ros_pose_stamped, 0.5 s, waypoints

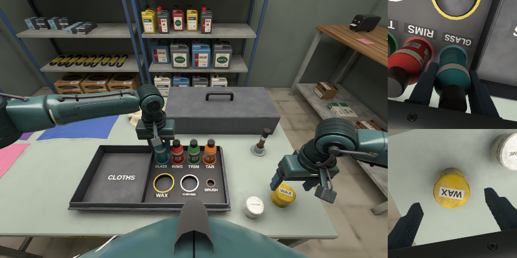R 331 -276 89, 1 0 -100, 1 100 0, 85. L 470 115 82, 0 1 -100, 1 100 1, 40. Base. Head 0 45. Camera 111 0 539, 71 0 -71, 0 -100 0
right_pose: {position: {x: 0.3306, y: -0.2758, z: 0.0892}, orientation: {x: 0.003, y: 1.000, z: 0.000, w: 0.003}}
right_gripper: {position: 0.0851}
left_pose: {position: {x: 0.4695, y: 0.1154, z: 0.0823}, orientation: {x: 0.003, y: 1.000, z: 0.005, w: 0.002}}
left_gripper: {position: 0.0398}
base: {forward: 0.0000, left: 0.0000, turn_left: 0.000}
head: {pan: 0.000, tilt: 0.786}

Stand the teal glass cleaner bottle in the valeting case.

right_pose: {position: {x: 0.3306, y: -0.2759, z: 0.0890}, orientation: {x: 0.003, y: 1.000, z: -0.001, w: 0.003}}
left_pose: {position: {x: 0.4697, y: 0.1155, z: 0.0727}, orientation: {x: 0.003, y: 1.000, z: 0.004, w: 0.002}}
left_gripper: {position: 0.0361}
base: {forward: -0.0001, left: 0.0000, turn_left: 0.000}
head: {pan: -0.001, tilt: 0.784}
